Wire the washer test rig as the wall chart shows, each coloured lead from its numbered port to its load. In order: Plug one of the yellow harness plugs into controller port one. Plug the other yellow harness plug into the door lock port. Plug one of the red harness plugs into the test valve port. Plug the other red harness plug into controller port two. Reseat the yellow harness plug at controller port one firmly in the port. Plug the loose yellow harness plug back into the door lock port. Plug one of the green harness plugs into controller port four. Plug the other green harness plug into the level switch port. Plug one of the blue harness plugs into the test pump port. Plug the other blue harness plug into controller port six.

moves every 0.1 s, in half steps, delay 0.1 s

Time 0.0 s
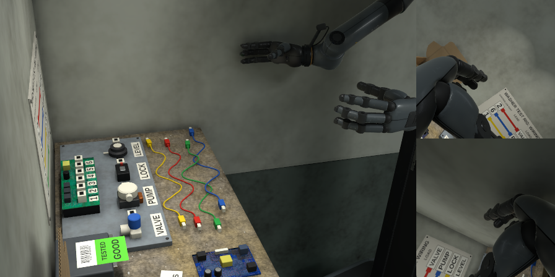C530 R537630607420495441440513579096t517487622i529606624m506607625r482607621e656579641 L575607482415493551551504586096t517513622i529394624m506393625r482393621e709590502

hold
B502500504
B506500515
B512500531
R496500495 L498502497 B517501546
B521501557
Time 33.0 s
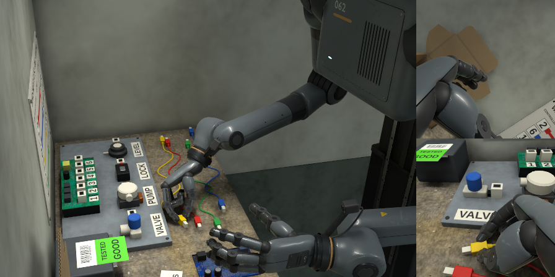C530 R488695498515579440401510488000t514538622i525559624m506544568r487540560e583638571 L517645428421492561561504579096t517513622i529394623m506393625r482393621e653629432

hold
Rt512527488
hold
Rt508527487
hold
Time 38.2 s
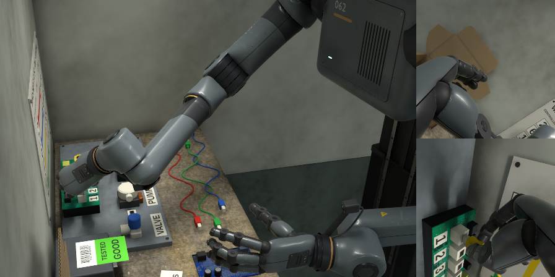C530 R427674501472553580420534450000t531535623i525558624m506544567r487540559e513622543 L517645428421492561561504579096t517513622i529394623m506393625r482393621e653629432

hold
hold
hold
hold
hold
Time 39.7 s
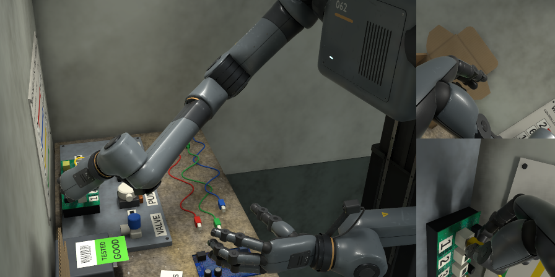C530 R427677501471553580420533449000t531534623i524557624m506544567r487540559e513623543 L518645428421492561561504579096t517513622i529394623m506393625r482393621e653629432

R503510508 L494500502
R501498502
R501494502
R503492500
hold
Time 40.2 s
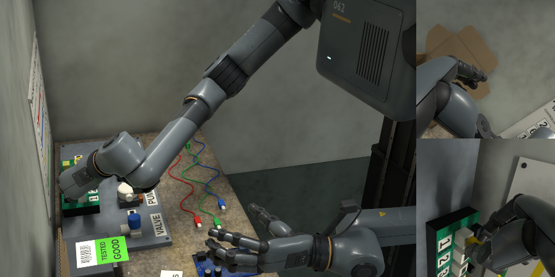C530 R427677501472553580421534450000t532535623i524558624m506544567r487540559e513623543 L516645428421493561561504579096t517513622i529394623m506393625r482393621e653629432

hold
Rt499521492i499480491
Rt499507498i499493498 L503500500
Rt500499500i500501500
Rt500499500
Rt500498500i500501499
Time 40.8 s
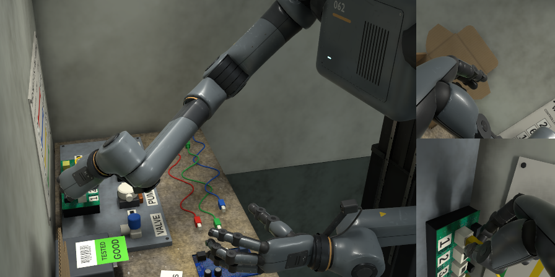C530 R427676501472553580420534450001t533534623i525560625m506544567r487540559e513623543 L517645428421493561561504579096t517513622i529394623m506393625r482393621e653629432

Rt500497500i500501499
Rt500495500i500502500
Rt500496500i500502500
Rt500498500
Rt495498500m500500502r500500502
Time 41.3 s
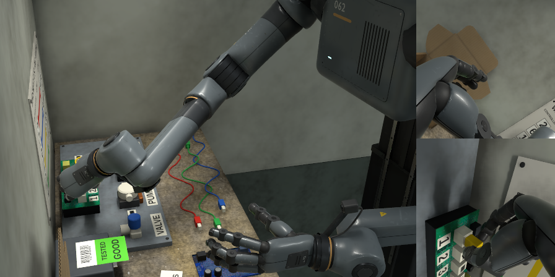C530 R428676501472553580420534450008t533529623i525563624m506544567r487540559e513623543 L517645428421493561561504579096t517513622i529394623m506393625r482393621e653629432

R500498497t490498501m500500505r500500505
R503488488t490498501i500501501m500500506r500500506
R509472480501502502500t490499501i500502501m500500505r500500505
R517448479499508506500t493500500m500500503r500500503e492492499
R527434486498514507500r500500502
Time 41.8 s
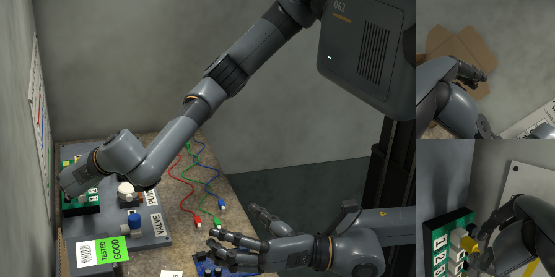C530 R429672498473552581419533451011t521527624i525565625m506543573r487540565e512622542 L517645428421493561561504579096t517513622i529394623m506393625r482393621e653629432

R554446503495522509500t497500500m500500501
R579468519494528512500
R592484529494530515500t499500500
R595494536495532517500
R589502547495534517500
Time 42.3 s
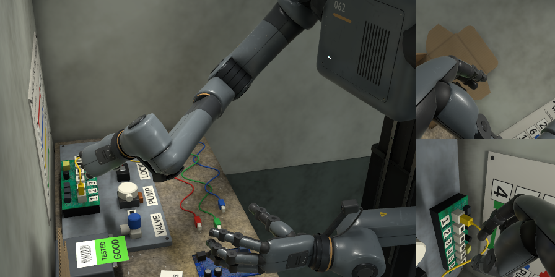C530 R448661501485555582407521469011t517527624i525565625m506543575r487540567e520629549 L517645428421492561561504579096t517513622i529394623m506393625r482393621e653629432

R576508557495534517500
R558514569495534517500
R540518583494534515500e556526535
R523520594494534515500e571530528
R510522599494532515500e576528519
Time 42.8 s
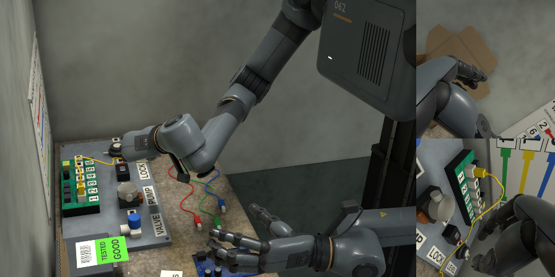C530 R465664520502560580400504499011t517527624i525565625m506543575r487540567e536636560 L517645428421492561561504579096t517513622i529394623m506393625r482393621e653629432

R501522604495530517500e570522514
R497524605497530515500e550512521
R494524605496530514500
R492524606494528515500
R493524603494528515500
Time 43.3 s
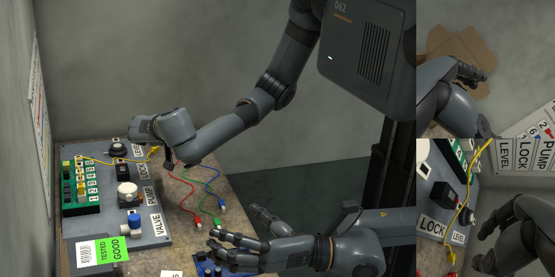C530 R465670549516566573404491528010t517527624i525565625m506543575r487540567e548639567 L517645428421492561561504579096t517513622i529394623m506393625r482393621e653629432

R495526596494528515500
R497530589496526514500
R498532578497522512500
R502538554497516510500
R504540530498510507500
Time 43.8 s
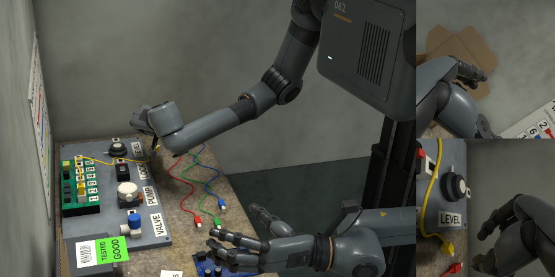C530 R464679573524572565416482551010t517527624i525565625m506543575r487540567e552639571 L517645428421493561561504579096t517513622i529394623m506393625r482393621e653629432

R503526510
R501508502500502500500
hold
hold
R498514501497498502500
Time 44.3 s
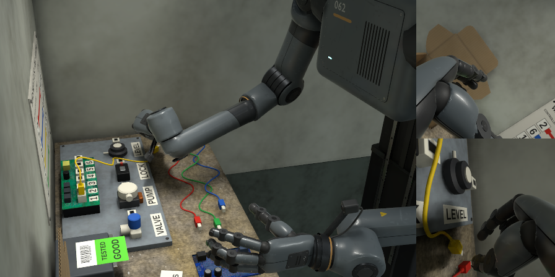C530 R464684576525573564418481554010t517527624i525565625m506543575r487540567e552639571 L517645428421492561561504579096t517513622i529394623m506393625r482393621e653629432

R500528503492498503500
R501534504492500503500
R501532504
R500526503498500501500
R500520503
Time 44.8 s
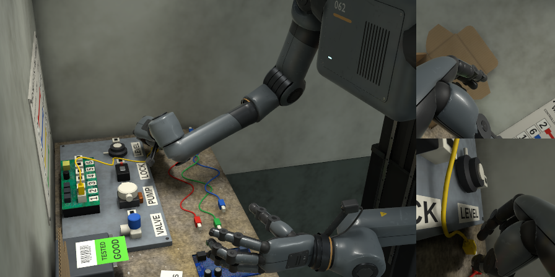C530 R464691576523576561418481555010t517527624i525565625m506543575r487540567e553639570 L517645428421493561561504579096t517513622i529394623m506393625r482393621e653629432

R501512502
hold
hold
hold
Rt500506500i500495500
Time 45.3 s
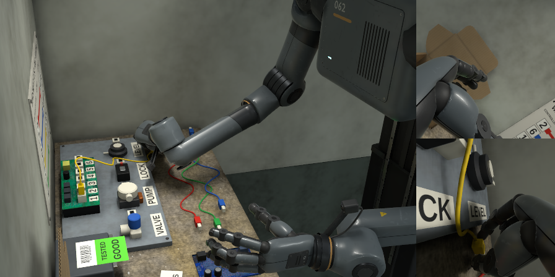C530 R464693577523576560418481555010t517527624i525565625m506543575r487540567e553639570 L517645428421492561561504579096t517513622i529394623m506393625r482393621e653629432

hold
Rt500506500i500494500
Rt500506500i500494500
Rt500506500i500494500
Rt500507498i499493498
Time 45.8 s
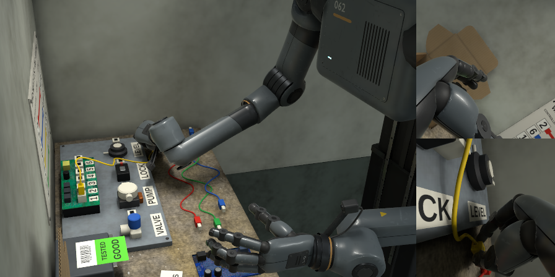C530 R464693577523576560418481555002t517533624i525560626m506543575r487540567e553639570 L517645428421493561561504579096t517513622i529394623m506393625r482393621e653629432

Rt502518493i498483492m500500498r500500498
Rt504528487i498473485m500500497r500500497
Rt506529486i498472484
Rt507530487i498471485m500500497r500500497
Rm500500497r500500497
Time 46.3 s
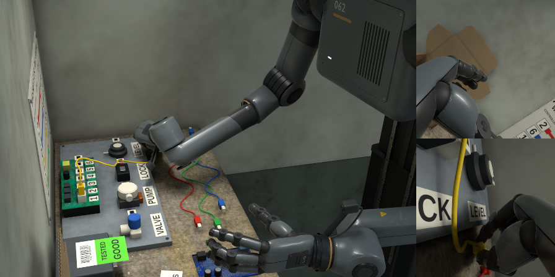C530 R464693577523576560418481555000t512537623i524557624m506544572r487540564e553639570 L517645428421493561561504579096t517513622i529394623m506393625r482393621e653629432

Rt510528487m500500497
Rm500500497r500500497
Rt513528488m500500497
Rt516527488
hold
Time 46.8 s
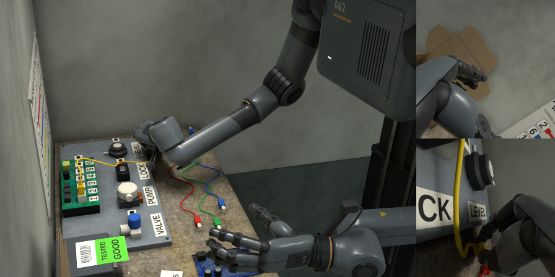C530 R464693577523576560418481555000t512537623i524557625m506544567r487540560e553639570 L517645428421493561561504579096t517513622i529394623m506393625r482393621e653629432

hold
Rt513529487i498471484
Rt509530487
Rt506530486
hold
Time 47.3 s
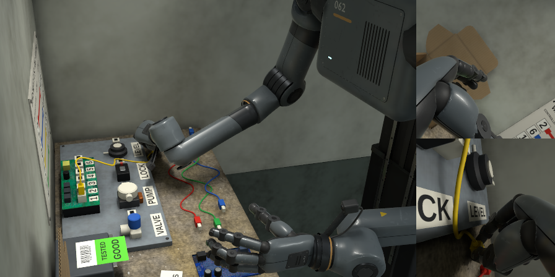C530 R464693577523576560418481555000t521535624i524558625m506544566r487540559e553639570 L517645428421492561561504579096t517513622i529394623m506393625r482393621e653629432

L500500500
hold
hold
R499482498487494500500e512496521
R495462497476488501500
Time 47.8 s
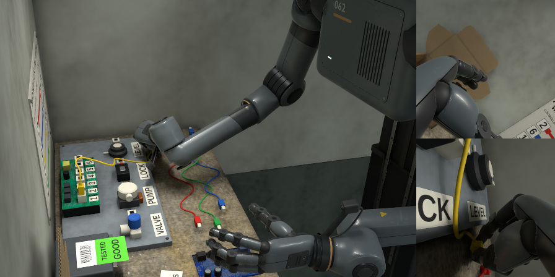C530 R464693576523577559418482554000t520535624i524558625m506544566r487540559e554639572 L517645428421492561561504579096t517513622i529394623m506393625r482393621e653629432

R493452495471484502500
R491450492470482504500
R487452490468482505500
R486456488467484503500
R484462487468484502500
